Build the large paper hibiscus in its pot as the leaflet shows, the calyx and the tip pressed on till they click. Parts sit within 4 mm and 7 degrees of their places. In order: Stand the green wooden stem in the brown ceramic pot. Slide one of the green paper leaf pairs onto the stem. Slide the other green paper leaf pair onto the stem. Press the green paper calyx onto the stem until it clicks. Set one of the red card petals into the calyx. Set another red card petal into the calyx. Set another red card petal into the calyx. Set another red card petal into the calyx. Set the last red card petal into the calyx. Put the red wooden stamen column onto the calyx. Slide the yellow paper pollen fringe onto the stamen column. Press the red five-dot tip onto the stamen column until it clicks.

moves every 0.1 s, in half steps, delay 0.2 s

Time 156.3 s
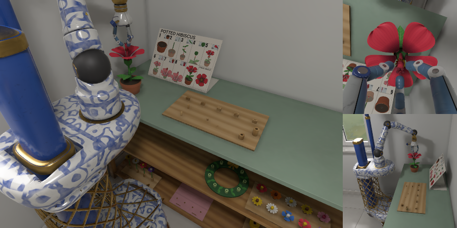C538 R443597523503600499431502572026t500479646i518510646m481511647e416507451

R500484500
hold
hold
hold
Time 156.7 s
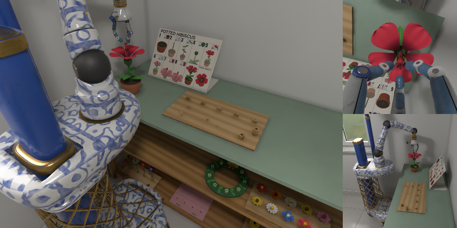C538 R443593523503600499431503572026t500479646i518510646m481511647e417506449

hold
Rt500504500i497499500m503498500
Rt500505500i496498500m504498500
Rm504498500
Rt500505500i496498500m504498500
Rt500505500i496498500m504497500
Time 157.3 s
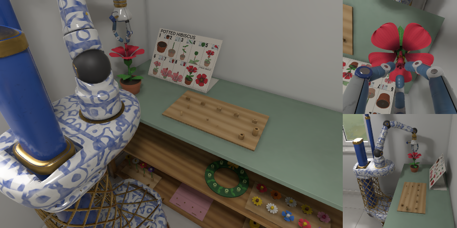C538 R443593523503600499431503572019t500483646i515509646m485509647e417506449

Rt500505500i496498500m504497500
Rt500505500i496498500m504497500
Rt500505500i496498500m505498500
Rt500505500i496497500m505498500
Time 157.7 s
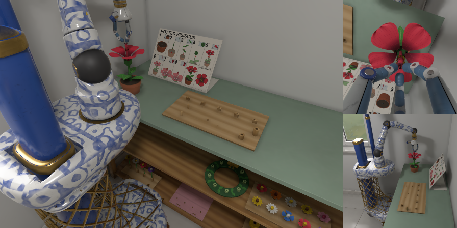C538 R443593523503600499431503572009t500489646i511507646m489506647e417506449

Rt500505500i496497500m505497500
R500500500501498502500t500504500i496497500m505497500
R499502498501498504500i495497500
R497506497501498504500t500505497i495497497m506496496
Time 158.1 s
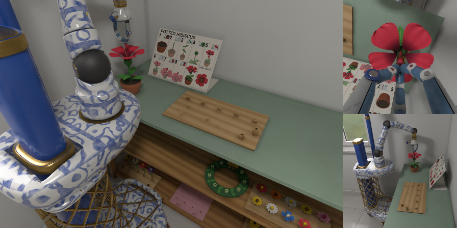C538 R443593523502600499430502572000t500493647i508505647m493505648e417506449

R497510499t500506497i494496496m507496496
R500512500
R502512499i494496497
R499514498t500512494i486492492m514491491e493504505
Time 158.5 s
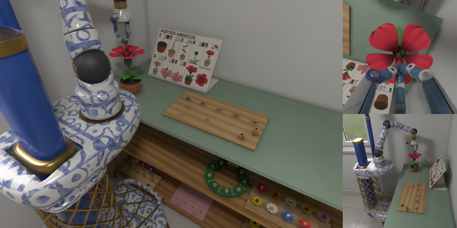C538 R442595523501600500430500571000t500494647i507504647m494504647e418506449

R500518500t500515492i483490489m518489488e492506507
R500522500m517489489e494506507
Ri482489488m518489488
Rt500515492i481489487m519488488
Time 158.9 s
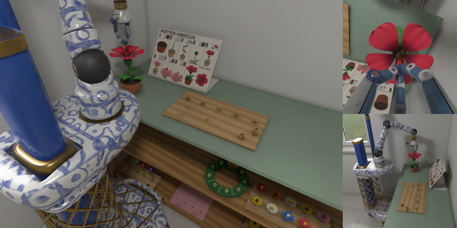C538 R442595523501600501430500571000t500495647i507504647m494504647e417506450

Rt500516491i480488486m519488487
Ri479488485m520487486
R500518500t500517490i478487484m521487485
R500510500498500501500t500518489i477487483m522486484
R498504501
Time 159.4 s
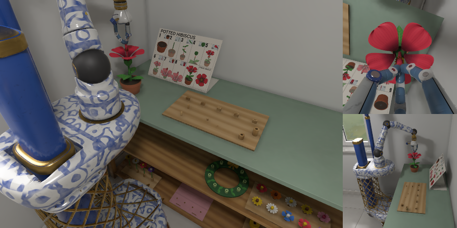C538 R442595523501600501430500571000t500495647i507504647m495504647e417506450

R500496500t500516491i481488486m519488486
R499492498t500514492i482489488m518489488
Rt500505496i491494493m509494493
Rt500491499i504502498m495502498
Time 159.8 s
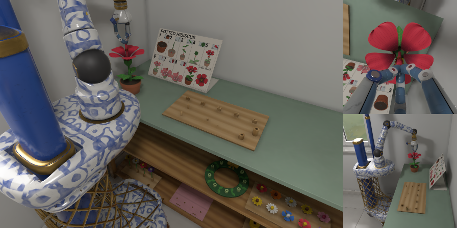C538 R442595523501600500430500571000t500495647i506504647m495504647e417506449

Rt500486500i512506500m487506500
Rt500486500i512507500
hold
hold
